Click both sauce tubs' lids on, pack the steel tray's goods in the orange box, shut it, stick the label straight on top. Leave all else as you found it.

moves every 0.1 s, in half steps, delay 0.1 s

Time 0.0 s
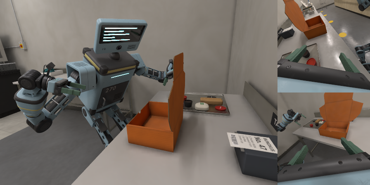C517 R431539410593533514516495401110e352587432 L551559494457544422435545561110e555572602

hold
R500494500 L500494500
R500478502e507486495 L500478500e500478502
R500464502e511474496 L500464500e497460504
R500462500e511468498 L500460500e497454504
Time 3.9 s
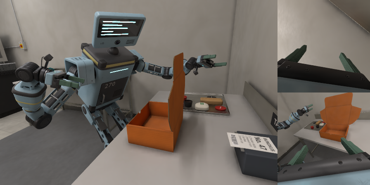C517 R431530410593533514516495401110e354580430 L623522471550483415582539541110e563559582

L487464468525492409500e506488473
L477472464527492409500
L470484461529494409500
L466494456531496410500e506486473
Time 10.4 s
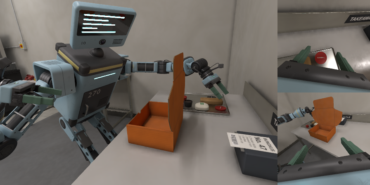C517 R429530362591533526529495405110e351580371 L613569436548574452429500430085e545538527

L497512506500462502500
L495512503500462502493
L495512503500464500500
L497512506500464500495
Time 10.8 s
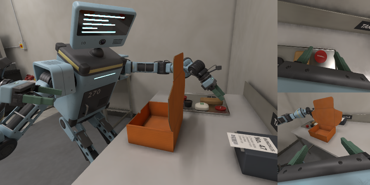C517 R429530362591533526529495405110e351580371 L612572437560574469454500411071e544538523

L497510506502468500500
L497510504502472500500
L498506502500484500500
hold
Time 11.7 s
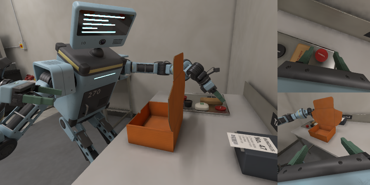C517 R429530362591533526529495405110e351580371 L612574438564574481472500404066e544539518

L503548496
L500548498
L500544500
L500536500
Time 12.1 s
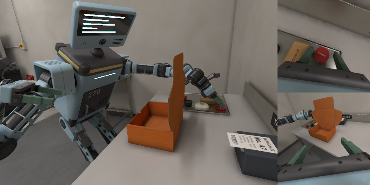C517 R429530362591533526529495405110e351580371 L612583437564574481472500404066e543543517

L500522500
hold
hold
L500500500500500500487
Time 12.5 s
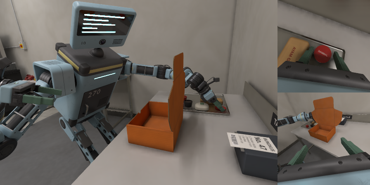C517 R429530362591533526529495405110e351580371 L612587437564574481472500404066e543545517

hold
hold
hold
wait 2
L500478500
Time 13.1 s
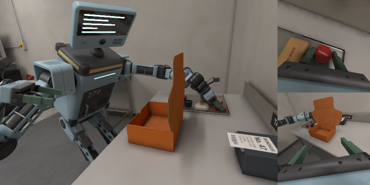C517 R429530362591533526529495405110e351580371 L612588437564574481472500404057e543545517

L497454504e507470505
L485436516500502500500e510462528
L467436529500506502500e508472552
L445460550500510502500
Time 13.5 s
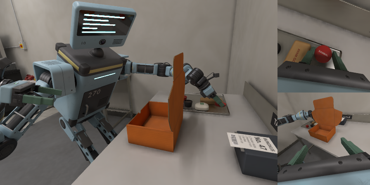C517 R429530362591533526529495405110e351580371 L611579439565574481471500404056e544540520

L431486566500514500500
L421504575500516500500
L419504576500516500500
L419504574500516500500
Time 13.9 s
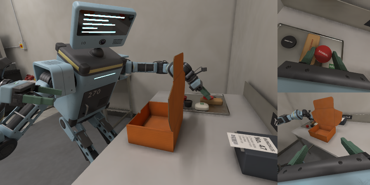C517 R429530362591533526530495405110e351580371 L597574452563574475462500407056e544539540

L421504575500516500500e470490603
L421504575500516500500e464486600
L419504576500516500500e456486598
L419506574500516502500e448488595
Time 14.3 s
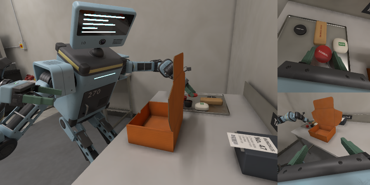C517 R429530362591533526530495405110e351580371 L578575470559573466451500413056e535537567

L424504569500516502500e443486588
L439504555500514500500e451484569
L458504538500510500500
L479502519
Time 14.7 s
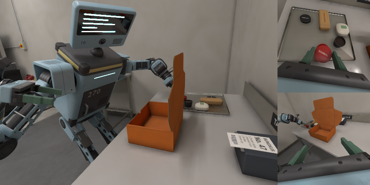C517 R429530362591533526530495405110e351580372 L565575482556573461442500418056e526535580

hold
hold
hold
L500500500
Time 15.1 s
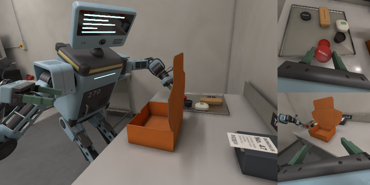C517 R429530362591533526529495405110e351580371 L562576485555573460441500419056e524534584

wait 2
L516502490
L532504479
L537508471
L535508473
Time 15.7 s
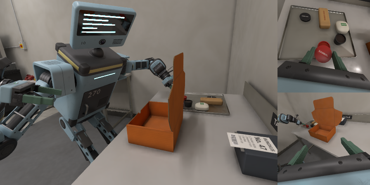C517 R429530362591533526529495405110e351580371 L565576482555573460441500419056e526535581

L523512483
L511514494
L502514498
L500510500500500500510
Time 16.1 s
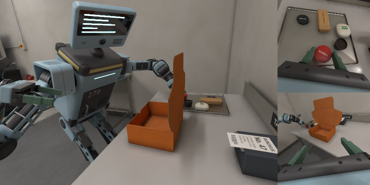C517 R429530362591533526529495405110e351580371 L571579478555573460441500419056e529537577

L500506500
hold
hold
hold
L500488500
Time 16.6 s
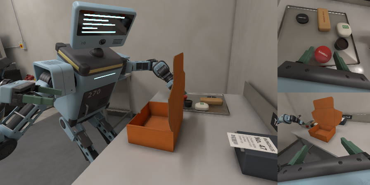C517 R429530362591533526529495405110e351580371 L571580478555573460441500419066e529538577

L500478500
L500482500
hold
hold
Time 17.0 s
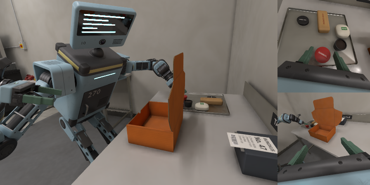C517 R429530362591533526529495405110e351580371 L571577478555573460441500419066e529537577

hold
L500500500500500500460
L500500500500500500460
L500500500500500500462
hold
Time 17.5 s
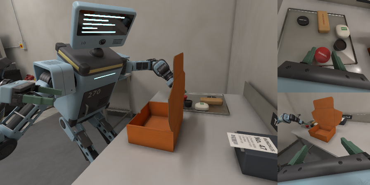C517 R429530362591533526529495405110e351580371 L571577478555573460441500419046e529537577

hold
hold
L498504500
L498514498
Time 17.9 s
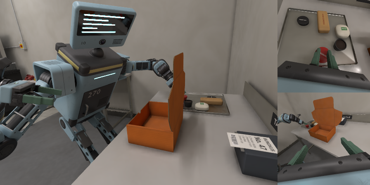C517 R429530362591533526529495405110e351580371 L571577478555573460441500419022e529537577

L498522498
L500522500
L498526502
L500534502
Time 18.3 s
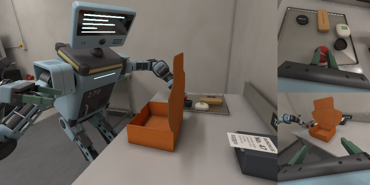C517 R429530362591533526529495405110e351580371 L570579478556572459441500419022e529538577

L500538502
hold
hold
L500514502e505492493
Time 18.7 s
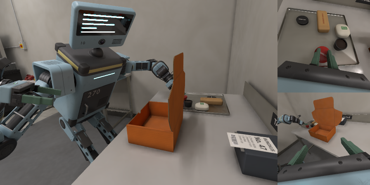C517 R429530362591533526529495405110e351580371 L570579478557571458441500419022e529538577

L504492501505500507508
L530470503503496505500
L560454503500492502513
L586468508500488500500
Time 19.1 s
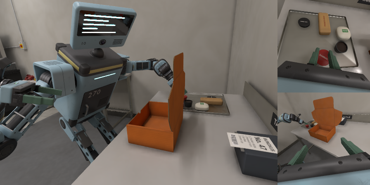C517 R429530362591533526529495405110e351580371 L575575478556573461442500418036e530536576

L604488510500486500513
L610498509500486500500
L610498509500486500512
L610498509500486500500
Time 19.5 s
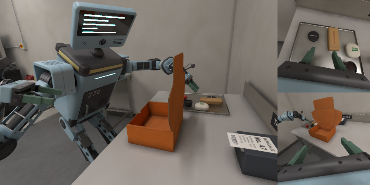C517 R429530362591533526529495405110e351580371 L599572480559573467452500412068e534537568

L604498510500486498506e524500453
L584498509500490498500e518494462
L558498505500492498500
L530500503
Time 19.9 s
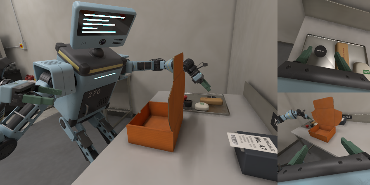C517 R429530362591533526529495405110e351580371 L616572482562574472458500409074e538536562

hold
hold
hold
hold
L505520497
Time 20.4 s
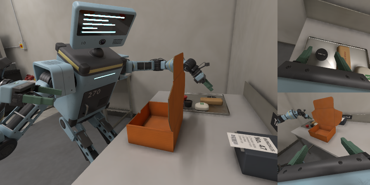C517 R429530362591533526529495405110e351580371 L618572482562573472460500409074e539536559

L509540493
L509554493
L505554497
L502550500
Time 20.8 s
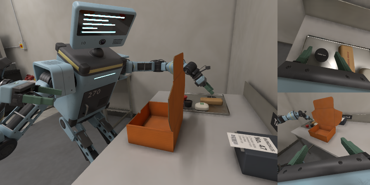C517 R429530362591533526529495405110e351580371 L620579481562573472460500409074e539539558

L500540500
L500524500
hold
hold
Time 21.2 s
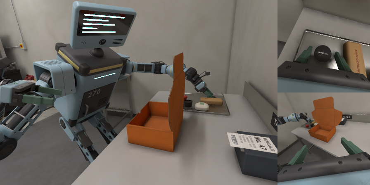C517 R429530362591533526529495405110e351580371 L620587481562573472460500409074e539542557

L498500500500500500479
hold
L500500500
hold
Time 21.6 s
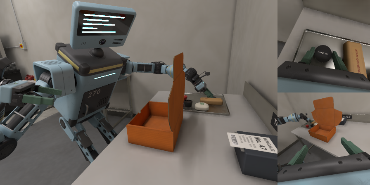C517 R429530362591533526529495405110e351580371 L620587481562573472460500409057e539542557

hold
hold
L500478500
L496454497
L479438493500504500500
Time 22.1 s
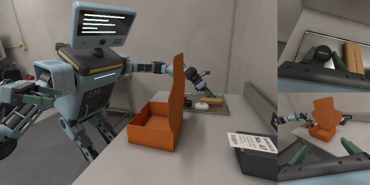C517 R429530362591533526529495405110e351580371 L620583481562573472460500409057e539541558

L456438485500508500500
L427460476500512500500e492482525
L406488469500514500500e490488527
L396504467500516502500
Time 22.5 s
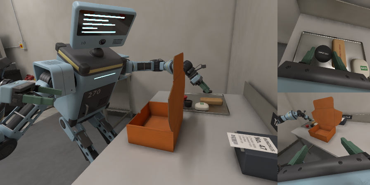C517 R429530362591533526529495405110e351580371 L608574477561573468454500411057e538538561

L392506465500516502500
L392506465500516500500
L392506465500518500500
L394504465500518502500
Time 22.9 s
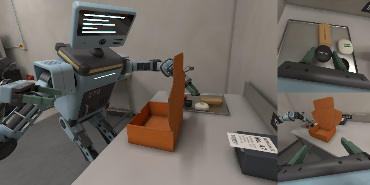C517 R429530362591533526529495405110e351580371 L585575470557573461444500417057e536538566

L400504466502516502500e503502494
L421504473502512500500e506498491
L446504481500508500500
L473502492
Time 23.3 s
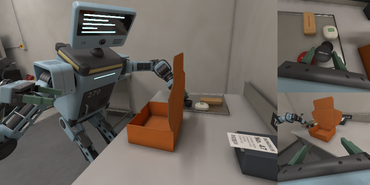C517 R429531362591533526529495405110e351580371 L566576464552573456435501424057e536538565

hold
L500500500
hold
hold
L514502486
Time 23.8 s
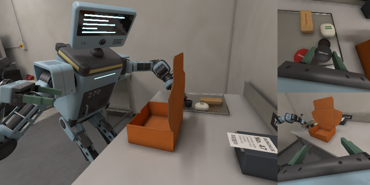C517 R429530362591533526529495405110e351580371 L564576463552573456435500424057e536539565

L528504474
L535506469
L535506471
L521510481
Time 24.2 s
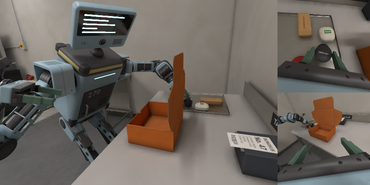C517 R429530362591533526529495405110e351580371 L570577458552573456435500424057e538540560

L509514491
L502514498
L500512500500500500510
hold
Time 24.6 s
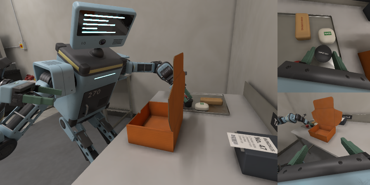C517 R429530362591533526529495405110e351580371 L572580456552573455435500424059e539541558

hold
hold
L500498500
L500486500
L500476500
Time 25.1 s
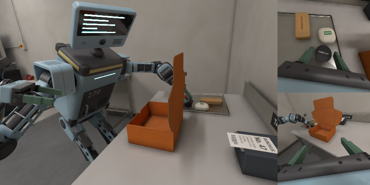C517 R429530362591533526529495405110e351580371 L572580456552573456435500424067e539542558

L500482500
L500494500
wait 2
L502506498
L503514496500500500503
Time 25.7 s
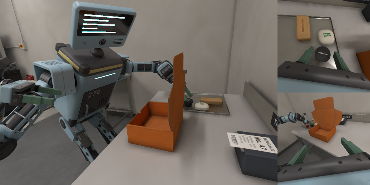C517 R429530362591533526529495405110e351580371 L572577456552573456435500424067e539540558

L503518496e500500498
L503514496
L502508498
hold
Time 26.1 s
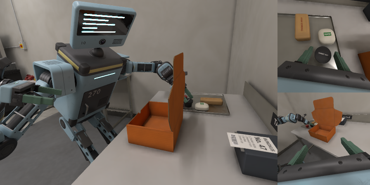C517 R429530362591533526529495405110e351580371 L572579455552573455435500424070e539541557

L500500500
L500498500500500500485
hold
hold
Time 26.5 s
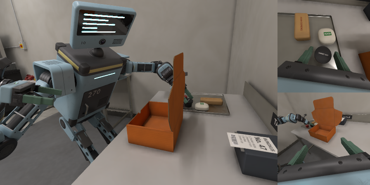C517 R429530362591533526529495405110e351580372 L572580455552573456435500424062e539541557

hold
hold
L498500502
L495498503500500500509
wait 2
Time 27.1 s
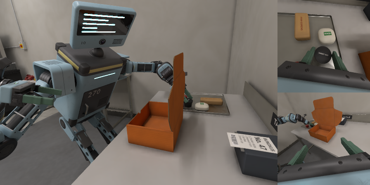C517 R429530362591533526529495405110e351580372 L572580456552573456435500424060e539541557

hold
L500498500
L500488500
L500480500
L500484500
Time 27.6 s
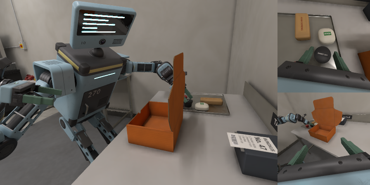C517 R429530362591533526529495405110e351580372 L572579456552573456435500424066e539541557

hold
hold
hold
L500500500500500500460
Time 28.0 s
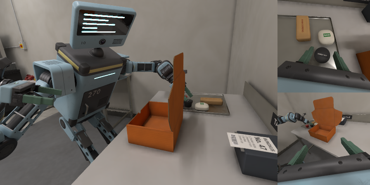C517 R429530362591533526529495405110e351580372 L572577456552573456435500424066e539540557

L500500500500500500460
L500500500500500500464
hold
hold
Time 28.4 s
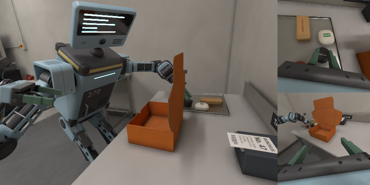C517 R429530362591533526529495405110e351580372 L572577456552573456435500424023e539540557

hold
L500506500
L498514502
L498522502
L500522500
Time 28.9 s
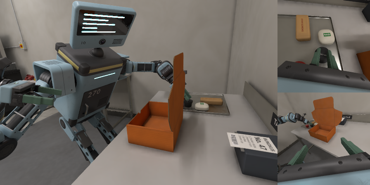C517 R429530362591533526529495405110e351580372 L572578456552573456435500424022e539540557

L500526500
L500534502
L500538502
hold
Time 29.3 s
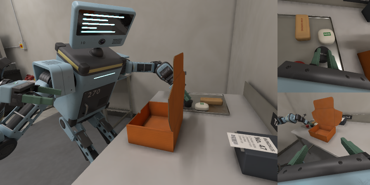C517 R429530362591533526529495405110e351580372 L572579456553571454435501424022e539542558

hold
L500520500
L500504500505500507529
L502484498507494509500
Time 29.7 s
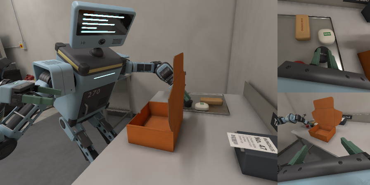C517 R429530362591533526529495405110e351580372 L572579456553571454435501424022e539542558

L504466499506486511540e513478472
L505462497506482511535e515472472
L502476498507484509500e511484469
L502490500505490505500e507492483
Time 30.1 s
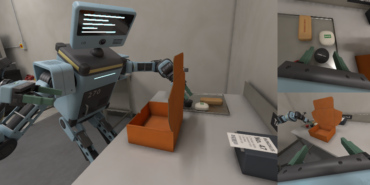C517 R429530362591533526529495405110e351580371 L572574456551577462441500419071e541538553

Le501498492
hold
hold
L500502500
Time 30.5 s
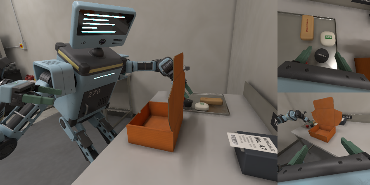C517 R429530362591533526529495405110e351580372 L573572456551579466445500417078e541537551

hold
hold
L500512500
L498526502
L498536502
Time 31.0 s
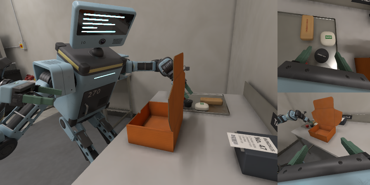C517 R429530362591533526529495405110e351580372 L572574456551579466445500417078e541538551

L500538500
L500536500
L498530500
L500516500
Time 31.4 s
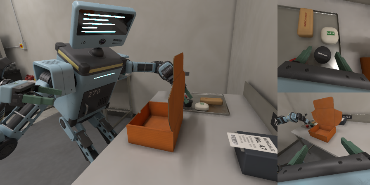C517 R429530362591533526529495405110e351580372 L572581456551579466445500417078e541541552

hold
L500500500
L500500500500500500475
hold
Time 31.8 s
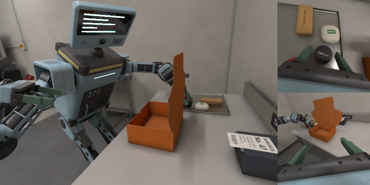C517 R429530362591533526529495405110e351580372 L572583456551579466445500417078e541542552

hold
hold
hold
hold
L500480500
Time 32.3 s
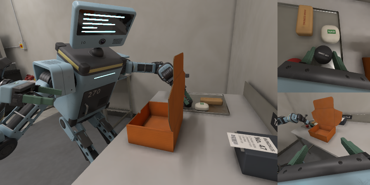C517 R429530362591533526529495405110e351580372 L572583456551579466445500417056e541542552

L500456500
L498428500e506462499
L493412495
L469416477500498500500
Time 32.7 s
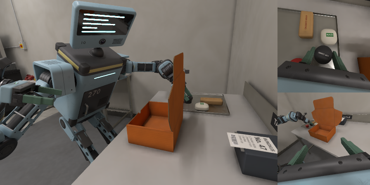C517 R429530362591533526529495405110e351580372 L572575456551579466444500417056e541538551

L446436459500494500500
L429458448500492500500
L422472443500492500500
L421480437500492500500e508480408
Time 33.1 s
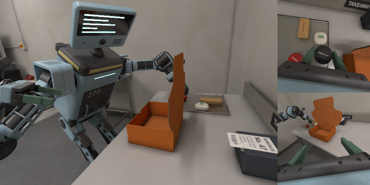C517 R429530362591533526529495405110e351580371 L560560447553579468448500415056e545532537

L426484432500492502500
L430488428500492502500
L433494423502492500500
L438498419500492500500e479486387
